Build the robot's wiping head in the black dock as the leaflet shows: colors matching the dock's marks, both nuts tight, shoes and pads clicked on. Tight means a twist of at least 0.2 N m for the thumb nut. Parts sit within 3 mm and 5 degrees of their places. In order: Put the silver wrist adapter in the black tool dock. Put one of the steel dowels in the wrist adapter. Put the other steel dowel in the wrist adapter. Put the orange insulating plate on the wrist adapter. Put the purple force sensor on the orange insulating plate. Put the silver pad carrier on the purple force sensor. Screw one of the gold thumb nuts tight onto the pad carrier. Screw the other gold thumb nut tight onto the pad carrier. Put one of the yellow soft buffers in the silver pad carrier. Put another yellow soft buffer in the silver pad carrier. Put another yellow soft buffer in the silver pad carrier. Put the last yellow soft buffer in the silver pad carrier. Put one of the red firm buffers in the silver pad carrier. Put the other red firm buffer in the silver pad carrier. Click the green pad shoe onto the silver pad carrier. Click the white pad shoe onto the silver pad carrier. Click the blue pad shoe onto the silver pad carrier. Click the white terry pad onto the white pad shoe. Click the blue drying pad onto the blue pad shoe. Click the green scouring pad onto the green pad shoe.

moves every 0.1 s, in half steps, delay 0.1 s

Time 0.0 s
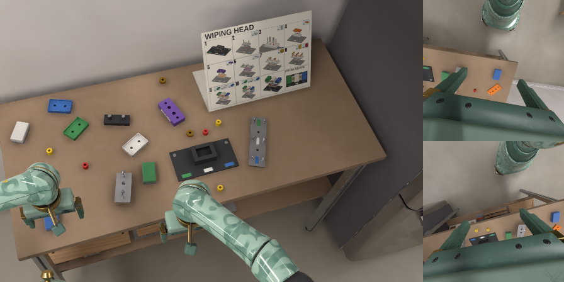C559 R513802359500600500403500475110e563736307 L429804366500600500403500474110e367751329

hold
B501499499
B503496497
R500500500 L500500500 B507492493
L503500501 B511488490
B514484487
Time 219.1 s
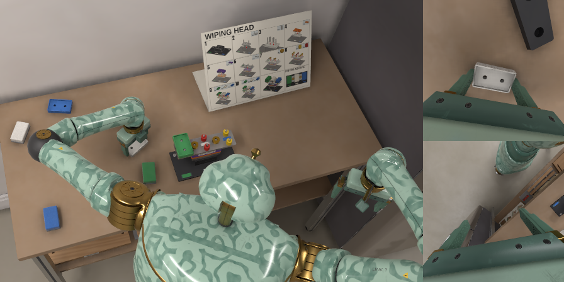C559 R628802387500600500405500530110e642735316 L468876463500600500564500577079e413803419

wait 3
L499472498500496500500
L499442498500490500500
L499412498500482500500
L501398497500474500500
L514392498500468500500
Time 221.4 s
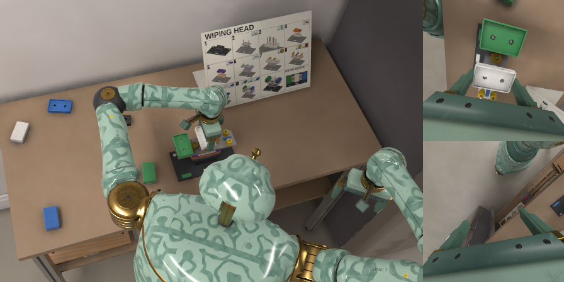C559 R628802387500600500405500530110e642735316 L528844456500600501468499595079e456789449

hold
L499498498500500500500
L500500500
hold
L496502502
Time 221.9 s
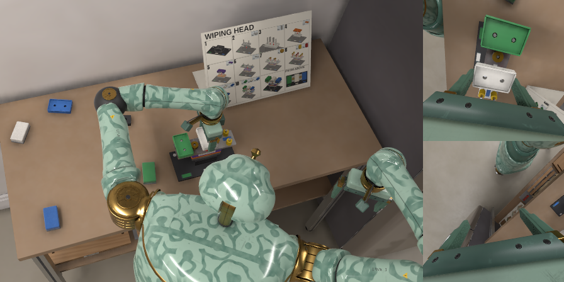C559 R628802387500600500405500530110e642735316 L528845456500600501468500595079e456790449

L496504502
L496508502498500501500
L498510501
L500510500
L499510498
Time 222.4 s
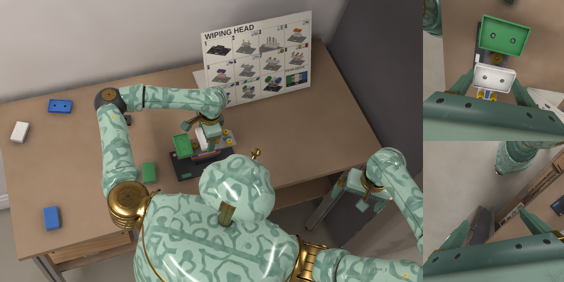C559 R628802387500600500405500530110e642735316 L527847456500600500468500595079e456791449

L499512498
L500512500
L500510500
L500512500
L500516500
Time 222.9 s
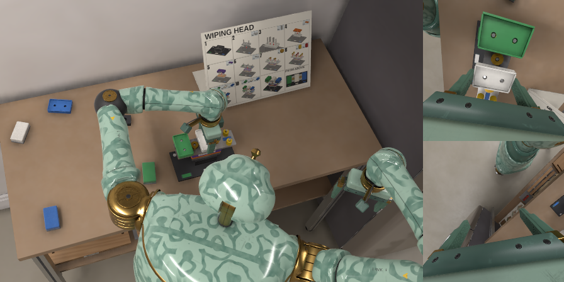C559 R628802386500600501405500530110e642735316 L527849456500600500468500595079e456792448

L500520500
L500526500
L501500502
hold
L500500500
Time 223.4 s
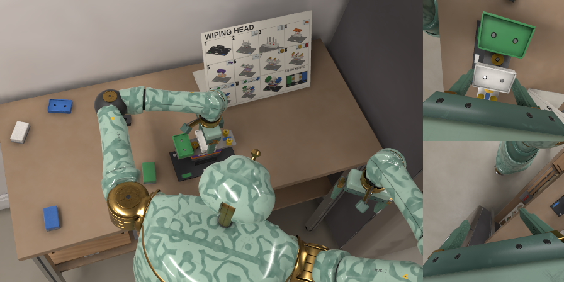C559 R628802387500600500405500530110e642735316 L527849456500600500468500595079e456792449

hold
hold
L500500500500500500500
L500500500500500500510
L500500500498500501508
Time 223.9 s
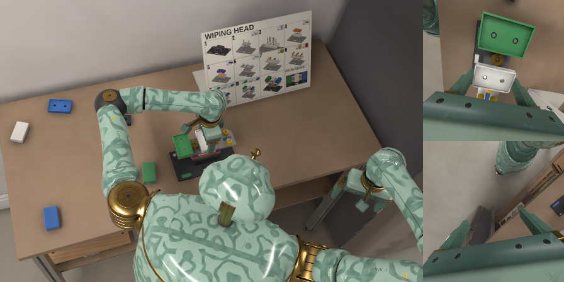C559 R628802387500600500405500530110e642735316 L527849456500600501468499595081e456792449

hold
L500500500500500500500
L500494500
L499472498
L492452501
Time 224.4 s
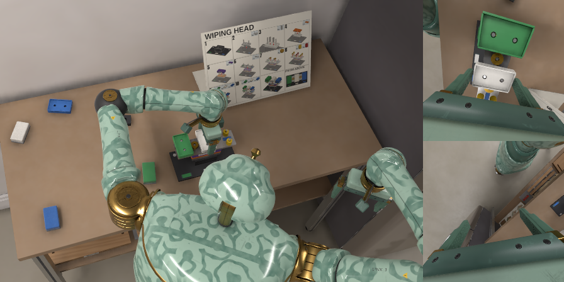C559 R628802387500600500405500530110e642735316 L527847456500600500468500595087e456791449

L458452513498502501500
L420468526499504503500
L395490534500506504500
L388508537498508505485
L386518538498508505500
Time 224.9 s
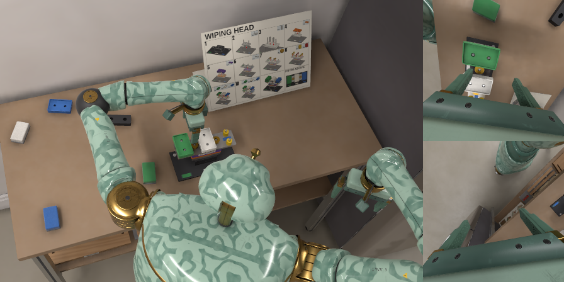C559 R628802387500600500405499530110e642735316 L508841463498600499472500596076e440788443

L386520538498508505500
L384518538499508507500
L384518538500508506500
L386520538500510506500
L388520537499510507500
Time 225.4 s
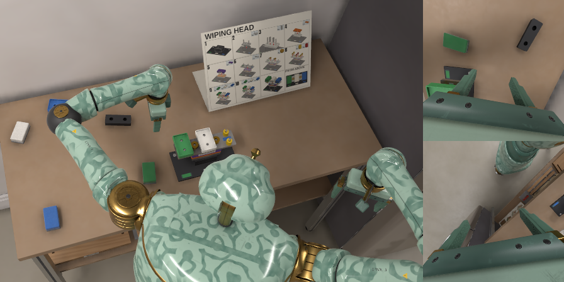C559 R628802387500600500405499530110e642735316 L475846474493600498480500598072e423792431

L386518538499510507500
L386518538500508506500
L387518540501508508500
L388518539501510508500
L388518539500510506500
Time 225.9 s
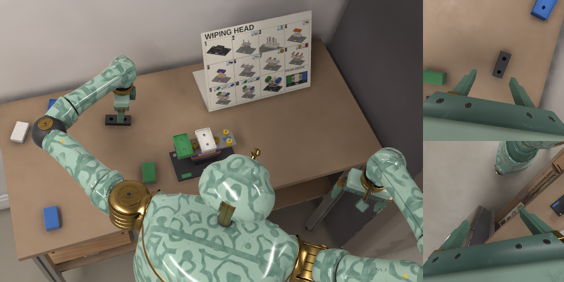C559 R628802387500600500405499530110e642735316 L449851483488599498488501599072e416794423

L387518540500508506500
L387520540500508506500
L387518540502508506500
L387520540503508507500
L388522539503508507500
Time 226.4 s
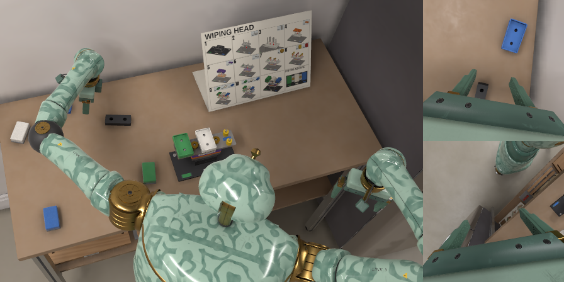C559 R628802387500600500405500530110e642735316 L419856492483599498495501600072e415797422

L397530538502508506500
L410538534502506504500
L439542525502504504500
L468542513
L490526506503502503500
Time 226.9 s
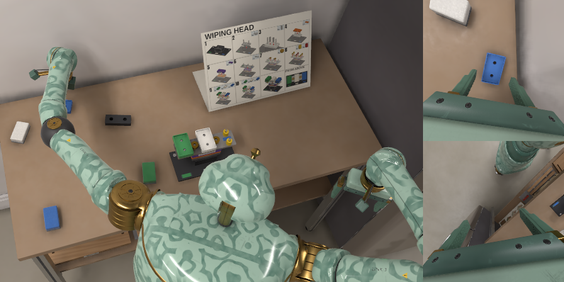C559 R628802387500600500405500530110e642735316 L399865499481598499500501600072e422801429

hold
hold
hold
hold
hold
L498518496
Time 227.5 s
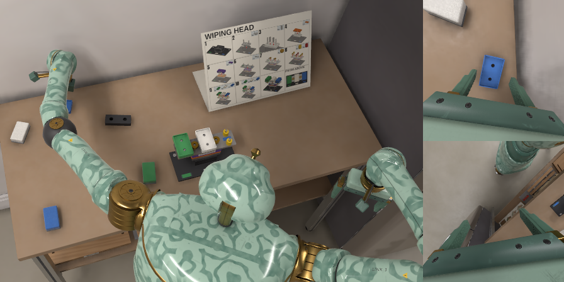C559 R628802387500600500405500530110e642735316 L399867499480598500501500600072e422802429

L497536493
L497544493500498500500
L497536497
L499522498
hold
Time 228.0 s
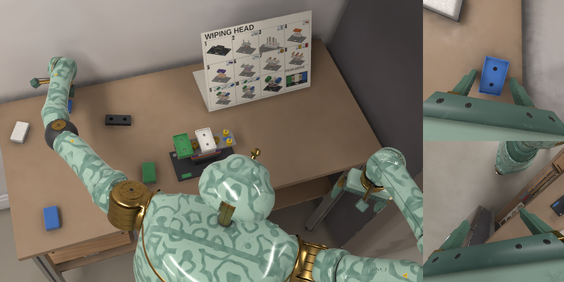C559 R628802387500600500405500530110e642735316 L398875498480598500500500600072e423806429

hold
L500500500500500500460
L500500500500500500460
L500500500500500500460
L499500498500500500490
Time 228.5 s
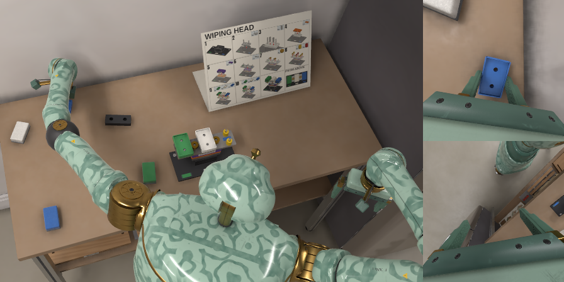C559 R628802387500600500405500530110e642735316 L398875498480598500500500600049e423806429

L499500498500500500490
L500500500501500502490
hold
hold
hold
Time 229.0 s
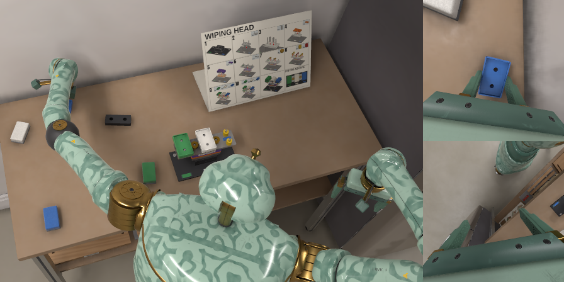C559 R628802387500600500405500530110e642735316 L398875498479598500500500600049e423806429

hold
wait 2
L507476497500502500500
L523454493500506500500e473470481
L554446484500510500500
L583452477499516498500
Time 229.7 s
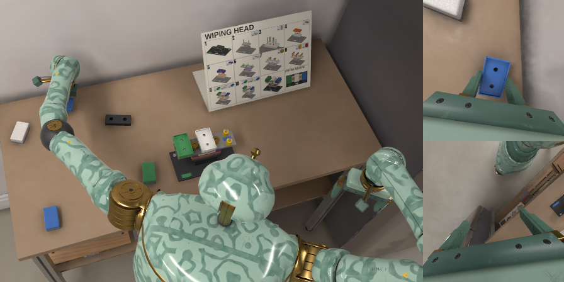C559 R628802387500600500405500530110e642735316 L403869497479598501504500600049e418801425

L603460473499520498500
L610466473499522498500
L612470472499524498500
L610470473499524498500
L612472472499526498500
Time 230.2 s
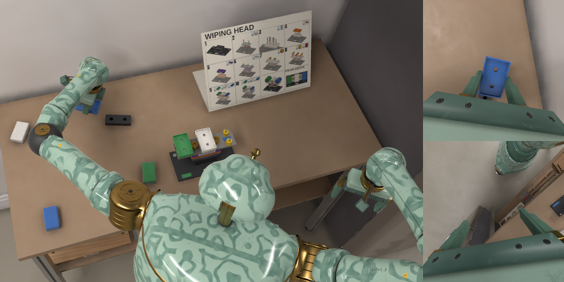C559 R628802387500600500405500530110e642735316 L431860490480598506523499597049e414798421

L610472473497528499500
L610472473498528501500
L610472473500528500500
L610474473500530500500e528490532
L608474473499530498500
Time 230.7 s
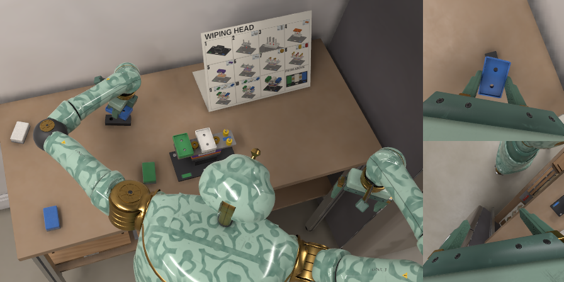C559 R628802387500600500405500530110e642735316 L462853483481598511549499587049e419797426

L608472473499530498500
L608472473497530499500
L608474473500530500500
L608474473500528500500
L607474472500528500500
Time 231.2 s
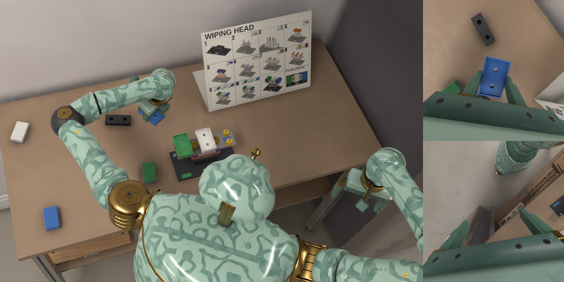C559 R628802387500600500405500530110e642735316 L487847477485598515569500573049e431795437

L607472472500528500500
L605474472500528500500
L608472473499528498500
L608472473499526498500
L610474473500526500500
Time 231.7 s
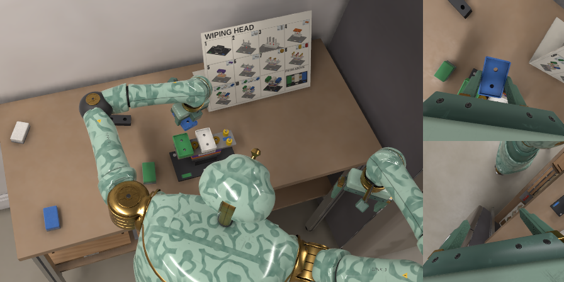C559 R628802387500600500405500530110e642735316 L515840470489598518584500554049e450791447

L611476470500524500500
L611480470499524498500
L605496472501520497500
L592516478501518497500
L560536484501514497500e555538502
